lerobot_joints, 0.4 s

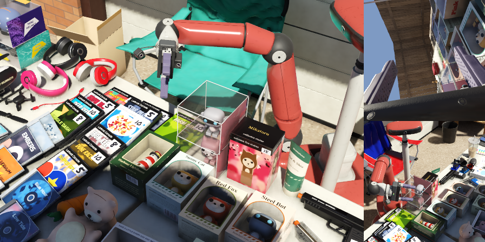R joints 10 6 -1 80 80 92 -3, 516 135 1011, 18 97 -18, 6 -20 -98, 81. Torso joints 189. Camera 648 1192 1756, -13 -76 -64, -99 17 0
{"j1.pos": 10.0, "j2.pos": 6.5, "j3.pos": -1.3, "j4.pos": 80.4, "j5.pos": 79.7, "j6.pos": 91.5, "j7.pos": -2.7, "grip.pos": 74, "t1.pos": 188.7}

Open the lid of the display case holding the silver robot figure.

{"j1.pos": 9.8, "j2.pos": 7.4, "j3.pos": 0.1, "j4.pos": 83.0, "j5.pos": 85.0, "j6.pos": 95.4, "j7.pos": -5.9, "grip.pos": 74, "t1.pos": 188.7}
